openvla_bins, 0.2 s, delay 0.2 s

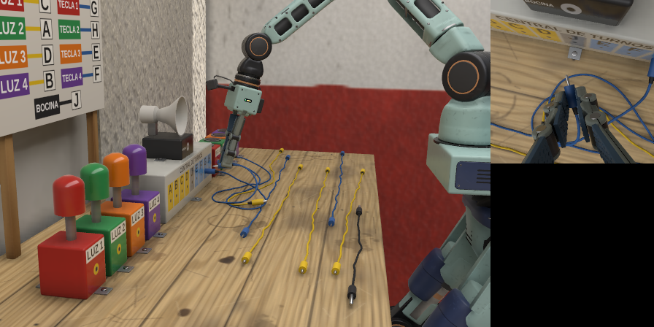R -46 -13 1420, -26 96 13, -27 -20 94, 12. Base. Camera 1205, 1 -98 -22

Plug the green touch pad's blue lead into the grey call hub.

134 121 163 127 155 135 0 128 128 128
